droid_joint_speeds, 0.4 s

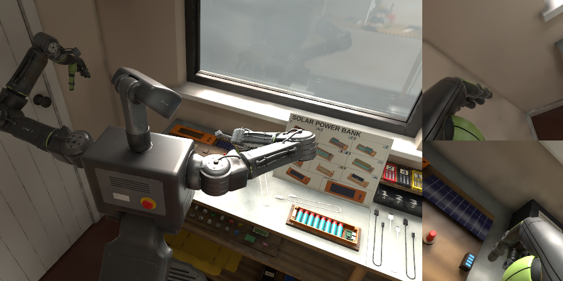R joints 94 53 -119 112 38 -59 91, 506 -244 54, 3 -1 -100, 99 -17 3, 16, tips 15 25 124, 15 68 125, 6 44 75, -10 40 67, -21 39 60. L joints 111 83 -68 102 89 -96 18, 402 446 394, 0 0 -100, -100 0 0, 96, tips 15 12 123, 21 -106 124, 4 -106 125, -13 -107 122, -28 -104 102. Torso joints 389. Base. Camera -596 -346 1006, 77 17 -62, 24 -97 3

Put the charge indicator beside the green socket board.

[-0.07, -0.11, 0.02, -0.10, -0.02, 0.01, 0.05, 0.83, 0.000, 0.000, 0.000, 0.000, 0.000, 0.000, 0.000, 0.000, 0.000, 0.000, 0.000, 0.000, 0.000, 0.000, 0.000, 0.00, 0.00, 0.00, 0.00, 0.00, 0.00, 0.00, 0.00, 0.000, 0.000, 0.000, 0.000, 0.000, 0.000, 0.000, 0.000, 0.000, 0.000, 0.000, 0.000, 0.000, 0.000, 0.000, 0.000, 0.000, 0.000, 0.000]
